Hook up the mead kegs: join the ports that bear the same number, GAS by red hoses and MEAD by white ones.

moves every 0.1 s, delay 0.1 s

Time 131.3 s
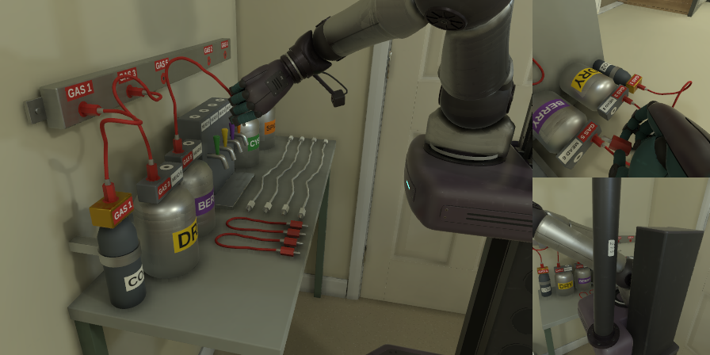C524 R484550445429547552459533415003t518533606i518557608m506545563r490543556l478542551e549493359

R533465482517487488500
R526472490516485491500
R519479498515483496500
R512487507514480500500
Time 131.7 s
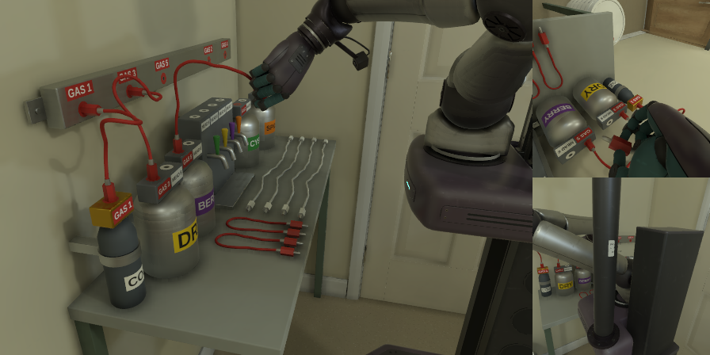C524 R494540439428547551476552418003t518533606i518557608m506545563r490543556l478542551e561496352

R507492512513479503500
R505495516513478504500
R504496516512478505500
R504496517512478506500
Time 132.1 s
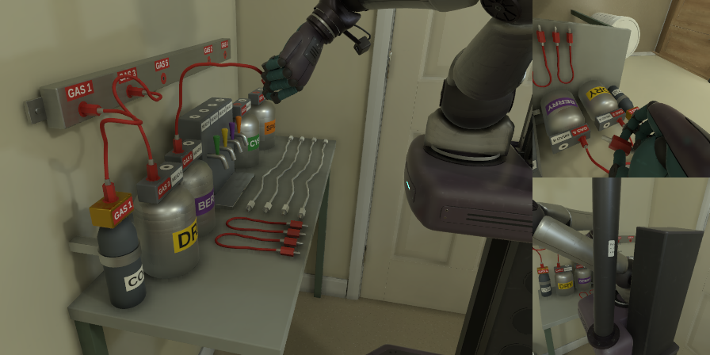C524 R497536441418540541493564423003t518533606i518557608m506545563r490543556l478542551e560491355

R504496517512477506500
R503496518512477506500
R503496518512477506500
R503496518512477505500
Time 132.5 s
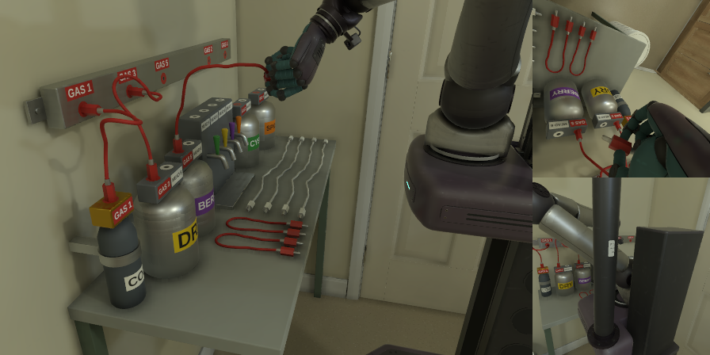C524 R497535445408531524507573432003t518533606i518557608m506545563r490543556l478542551e555482364

R504496517512477505500
R504496517512477505500
R504496517512478506500
R504496518512478506500
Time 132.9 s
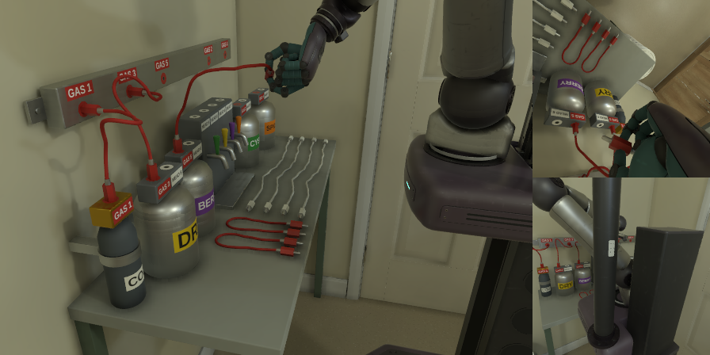C524 R498534450403525505518582445003t517534606i518557608m506545563r490543556l478542551e552474376

R503496518512478506500
R501497518512477505500
R497498518512477505500
R490501517513477505500
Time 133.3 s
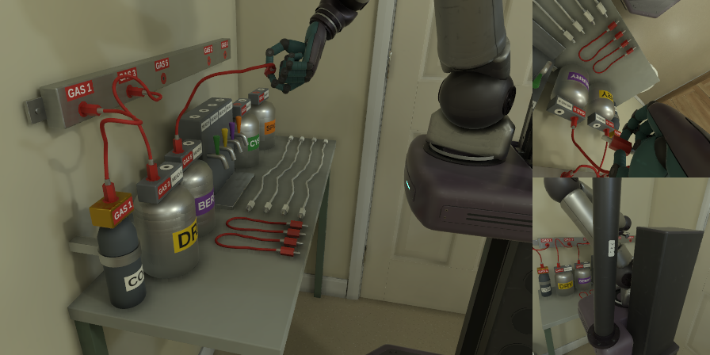C524 R499532454403520484524589462003t517534606i518557608m506545563r490543556l478542551e551468387

R482504517513478505500e484495533
R475507516513478505500e478501530
R470508516513479505500e473506528
R468509516513479505500e472510526
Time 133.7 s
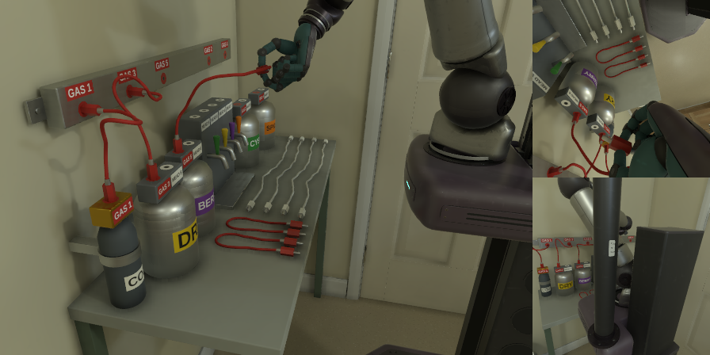C524 R494533459409519464527594481003t517534606i518557608m506545563r490543556l478542551e547465398

R468509516514479505500e471513524
R468509516514478505500e471516523
R468509516514478505500e471518521
R468509516513478505500
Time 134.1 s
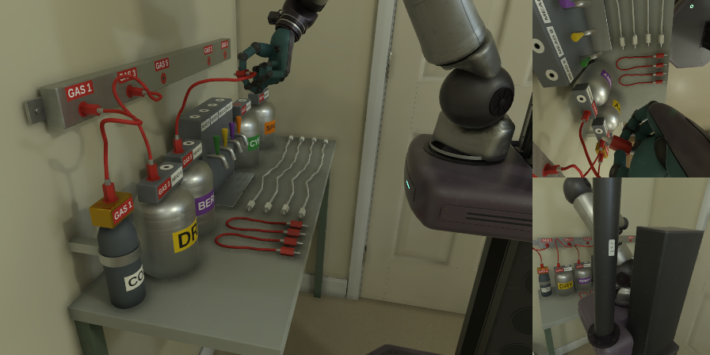C524 R484536463418521447524597501003t517534606i518557608m506545563r490543556l478542551e538469406

R467509516513479505500
R468509516513479505500
R469508515513480504500
R474507513511483504500
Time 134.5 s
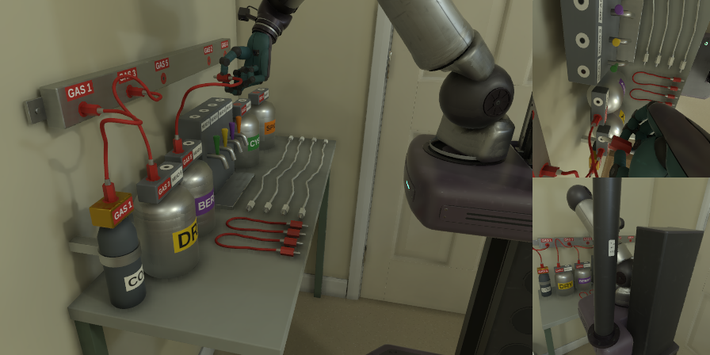C524 R474539467431526432517596520003t517534606i518557608m506545563r490543556l478542551e530475413

R481505510509487503500
R489503506
hold
hold
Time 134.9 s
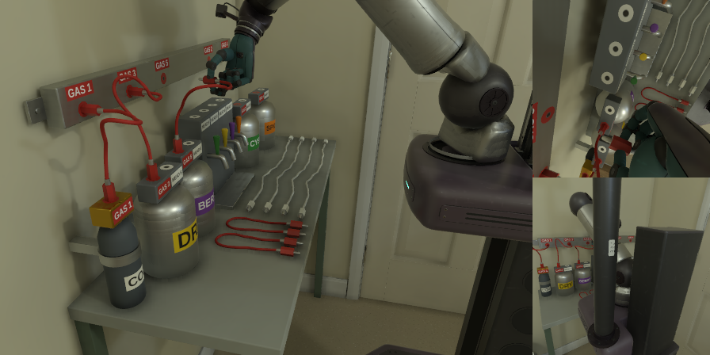C524 R468542471442532425510594532003t517534606i518557608m506545563r490543556l478542551e525479417

hold
hold
R494499502
R486499504
R477500506500499500500
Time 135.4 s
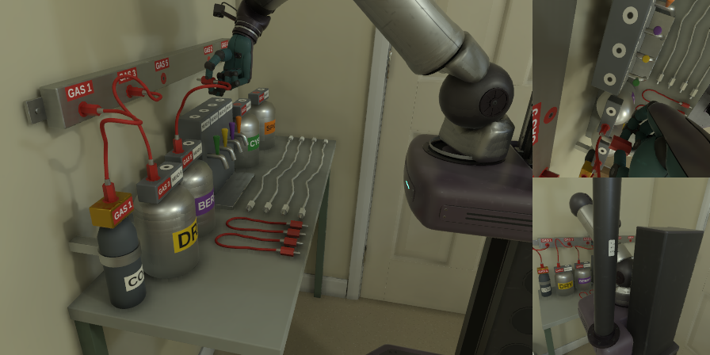C524 R467542471442532425510594533003t517534606i518557608m506545563r490543556l478542551e525479417

R471500507
R468500508
R468500508500499501500
R471500507
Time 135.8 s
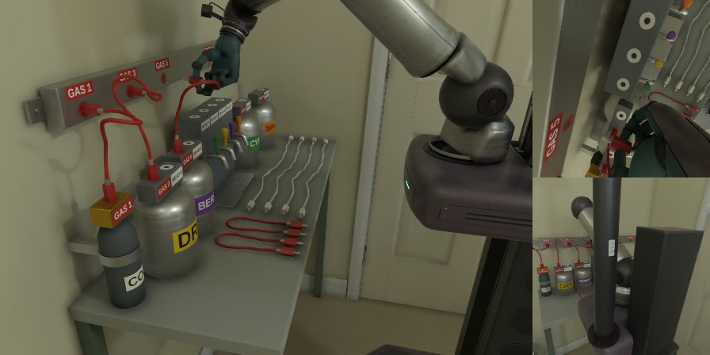C524 R459542473443532424510594533003t517534606i518557608m506545563r490543556l478542551e522483421

R476500506
R483499505
R489499503
R494499502
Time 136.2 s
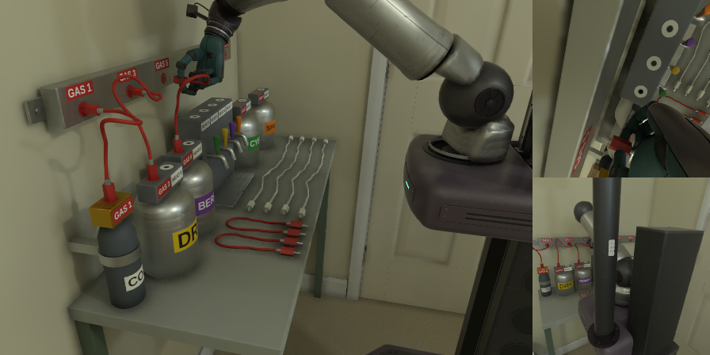C524 R450542475444532424509594533003t517534606i518557608m506545563r490543556l478542551e519486425

hold
hold
hold
hold
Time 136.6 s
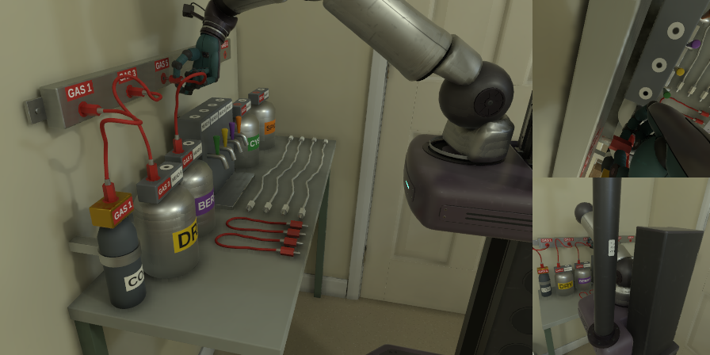C524 R449542476443532424509594533003t517534606i518557608m506545563r490543556l478542551e519487426

hold
R501499500
R499499501
R498499501
R497500501
R496500501
R496499501
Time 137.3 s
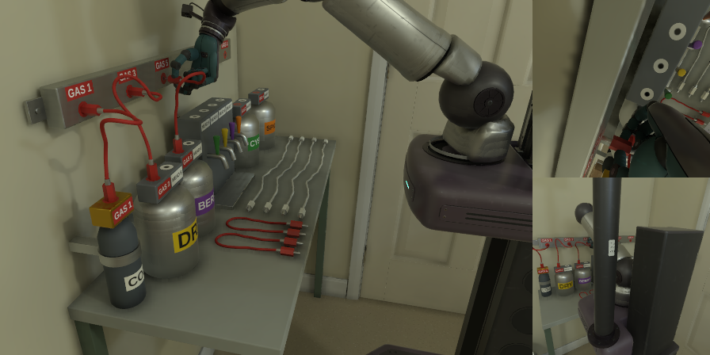C524 R448542476443532424509594533003t517534606i518557608m506545563r490543556l478542551e519488427

R497499501
hold
R499499501500500500500
hold
hold
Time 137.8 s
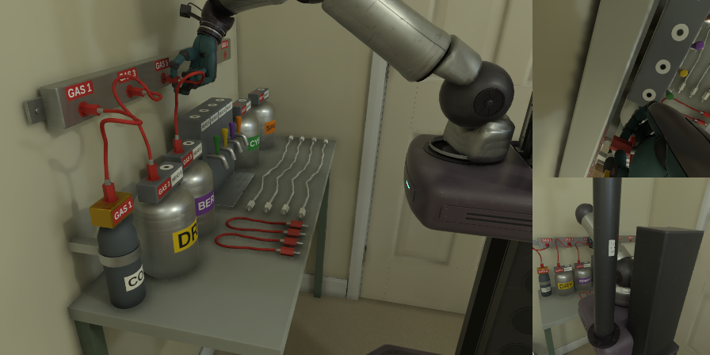C524 R447542476443532424509594533003t517534606i518557608m506545563r490543556l478542551e518488428

R500499500
hold
Rt505524484i506476482
R499498500t505526482i506475480
R498497501t506527481i507474479
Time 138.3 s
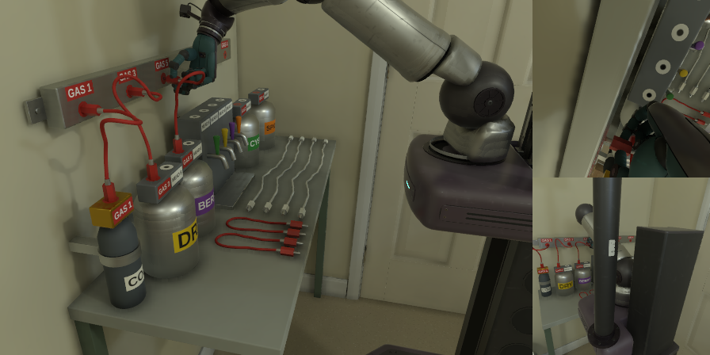C524 R447542476443532424509594533002t517534606i518557608m506545563r490543556l478542551e518488428

R496495501500501500500m500500499
R495494502t505526482
R492494502
R490494502
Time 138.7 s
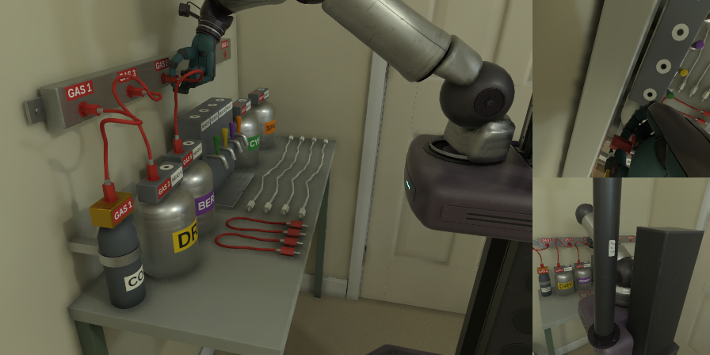C524 R446541476443532424510594533002t518535606i518558608m506545562r490543556l478542551e518488428

R491494502
R490494502
hold
hold
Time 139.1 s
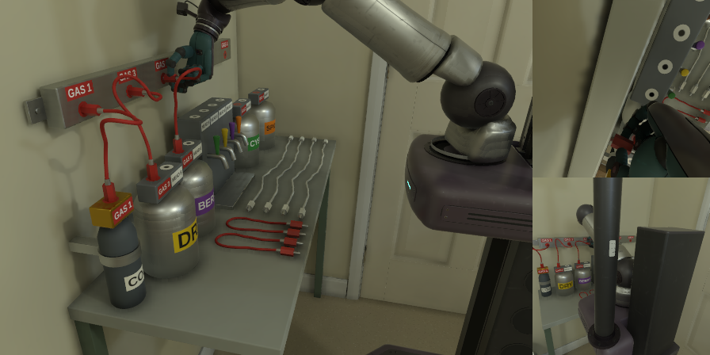C524 R445541477443532425511594532001t516536605i518560608m506545562r490543556l478542551e518489429

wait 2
R492496501
R491497502
R490497502
R490497502
R490497502
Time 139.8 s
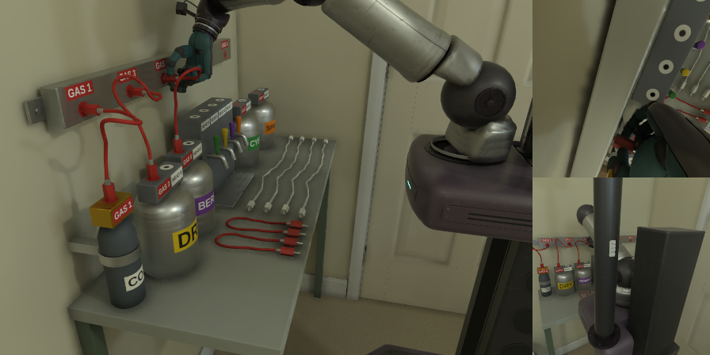C524 R444541477443532425511594532001t515537605i518561608m506545562r490543556l478542551e518489429

hold
hold
hold
R496498501
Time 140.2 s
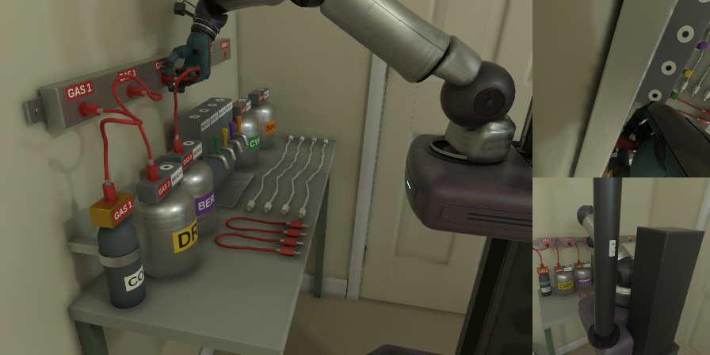C524 R443541477443532425511594532001t515537604i518561608m506545562r490543556l478542551e517490430

R498500501
R501501501e498503498
R503502501
R504502501
R504502501
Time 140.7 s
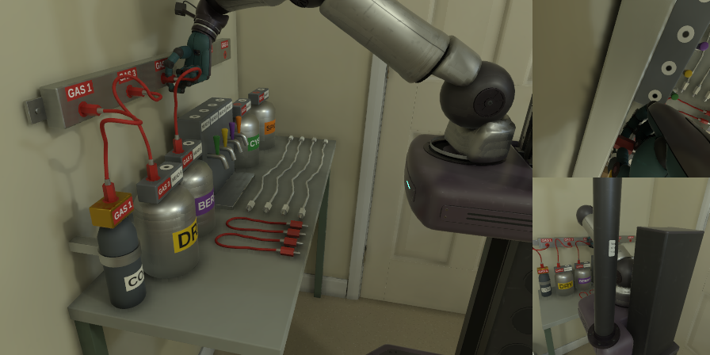C524 R443541477442532425510594533001t516537605i518560608m506545562r490543556l478542551e517490429

R504501501
hold
hold
hold
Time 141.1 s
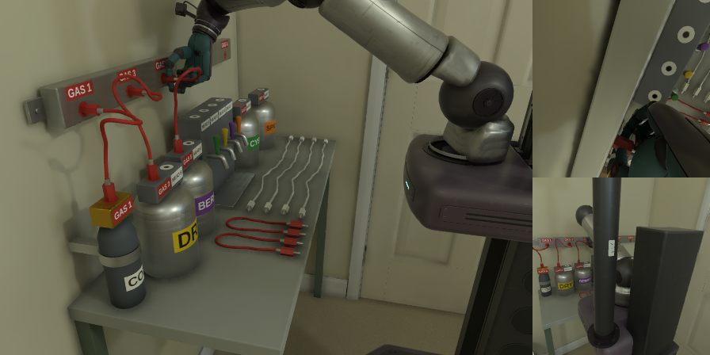C524 R444541477443532424509594533001t517536605i518560608m506545562r490543556l478542551e517490428

Rt502514492i503484491
Rt499500500i500499500
Rt500498500i499502500
R502500500t500496499i499504499
Rt500492501i499508499m500499503r500499502l500499501
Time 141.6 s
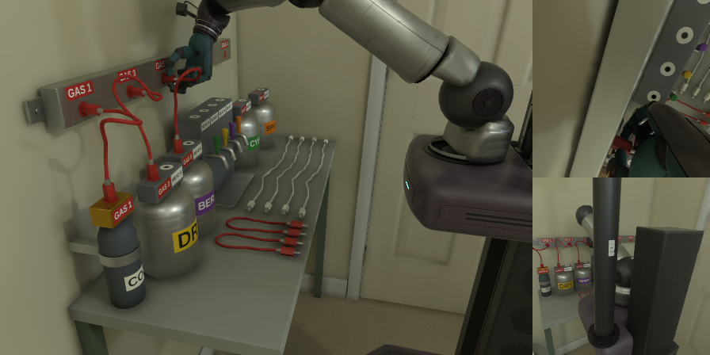C524 R444541477443532425509594533005t517533606i518562609m506545562r490543556l478542551e517490429

Rt500491502i499507499m500499507r500497503l501497503
Rt500495501i499503500m500498507r500498506l500499504
Rt500499500m500500506r500499504l500499503
Rm500500505l501499505
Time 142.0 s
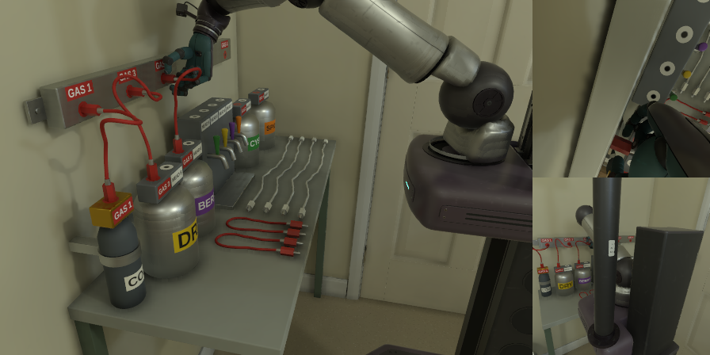C524 R444542477443532425509594533016t517525607i517568608m506543569r490540561l478540554e517490428

Rt500501500r500500502
R501498501r500500502l501500504
R501498502m500501502r500500502l500500502
R504496507m500501502r500500502
R509493514500501500500r500500502
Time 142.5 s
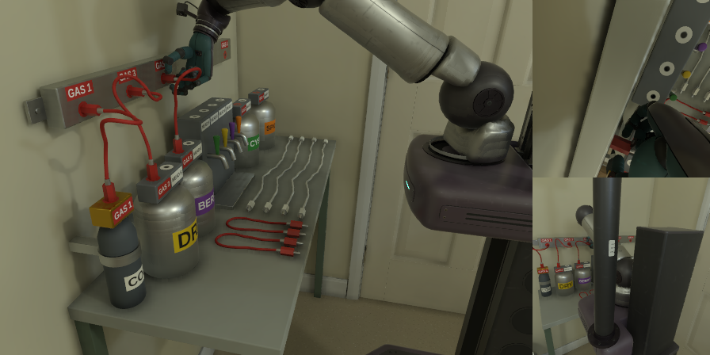C524 R444541477443532425509594533015t517526607i517568608m506543573r490540564l479539559e517490428

R518493517498503498500m500500501
R527495515496508496500
R534499509494513494500
R539503501492517492500
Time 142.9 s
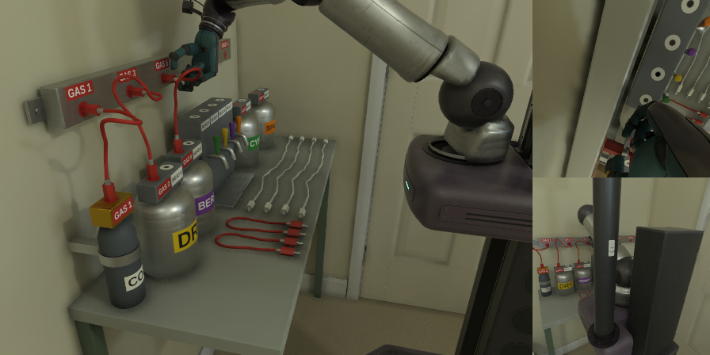C524 R448540481441532426512594531015t517526607i517568608m506544575r490540566l479539560e518489431

R543506495490519490500m500500499
R545508492490521489500
R545508492489521489500
R545509492489521488500
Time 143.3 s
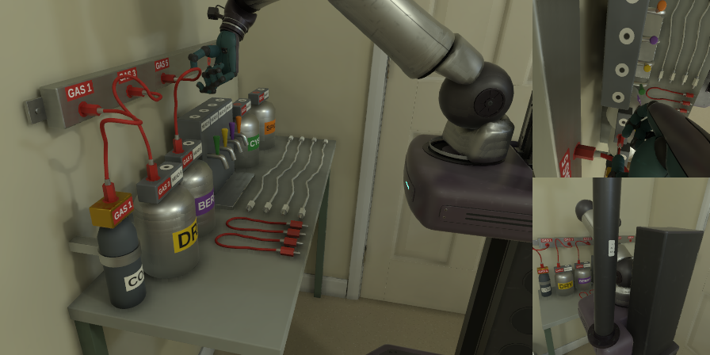C524 R460541481430531435525595519015t517526607i517568608m506544574r490540566l479539560e521484425

R545509492489521488500e509490481
R545509492489522488500
R545509491489522488500
R544508491489522489500
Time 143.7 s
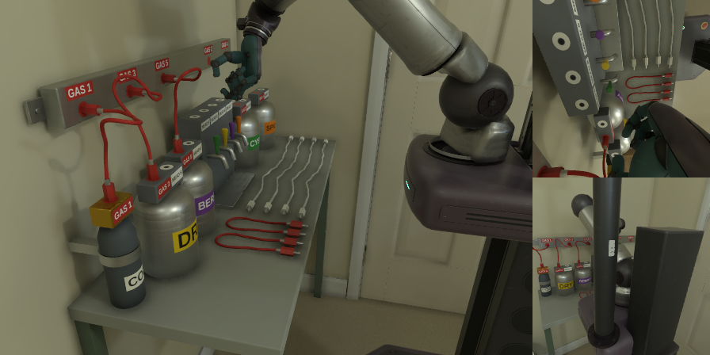C524 R473544479421533449539592500015t517526607i517568608m506544574r490540566l479539560e525480419

R544508491489521489500
R544509492490521489500e508493486
R541510487490521488500e507495483
R535512480490521487500e507497477
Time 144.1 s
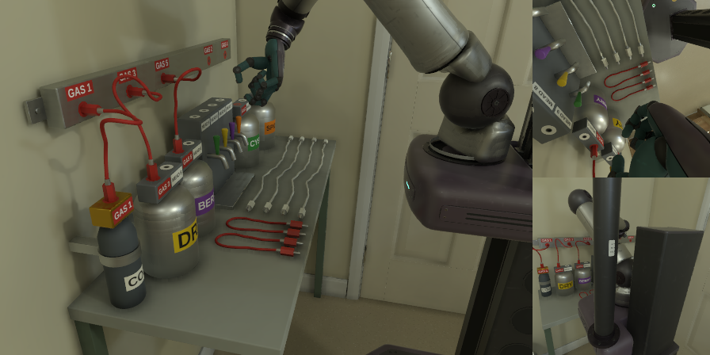C524 R486547477414538464546586479015t517526607i517568608m506544574r490540566l479539560e528477414

R526515468490521487500e509499467
R516518456490521487500e512502457
R508520446490521486500e515505449
R503522441490521486500e517508444
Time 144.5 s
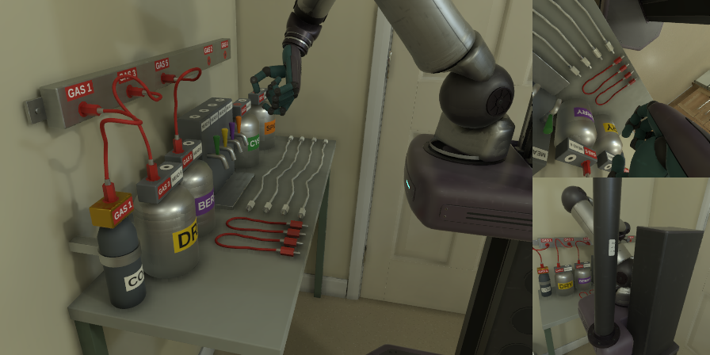C524 R495552469414546479550576459015t517526607i517568608m506544574r490540566l479539560e530476405

R501522438490521486500
R501523438491521486500
R501523437491521486500
R501523438491521486500
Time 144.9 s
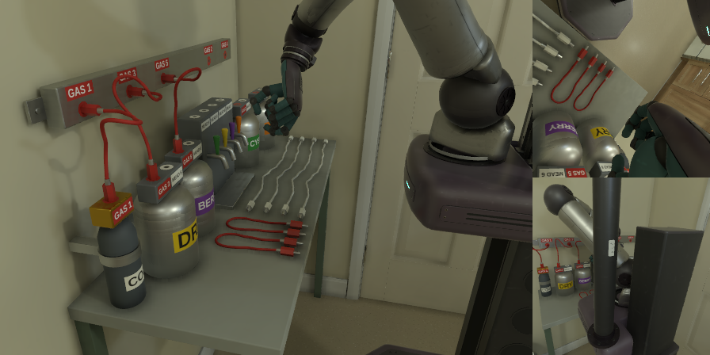C524 R495559451418557493549563440015t517526607i517568608m506544574r490540566l479539560e536478388

R501523438490521486500e529515452
R501523438490521486500e530516455
R501523438490521486500e531516459
R501523438490520486500e532514463
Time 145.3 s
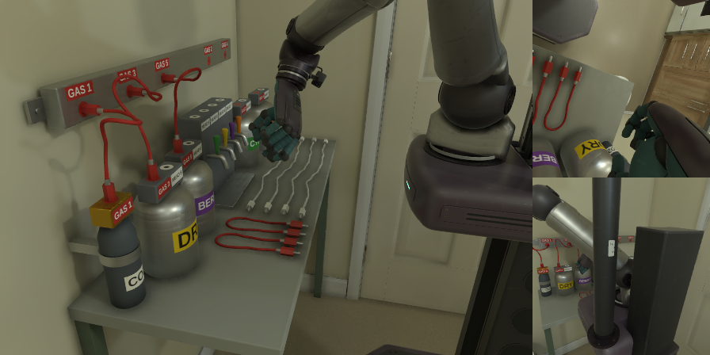C524 R494567432427568505542550424015t517526607i517568608m506544574r490540566l479539560e544483372

R500523439490520486500e530514468
R500523442491520485500
R498523445492519483500
R497523449492517482500
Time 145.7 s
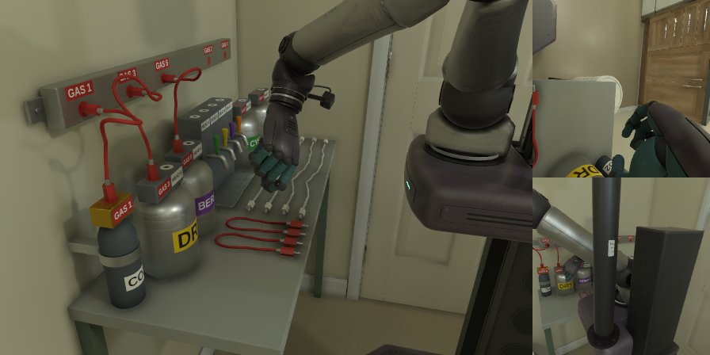C524 R494575413440579511531536412015t517526607i517568608m506544574r490540566l479539560e554487361

R496523452492516481500
R495524455493516480500e499515490
R495524455493516479500e496516491
R495524455493516479500e493517493
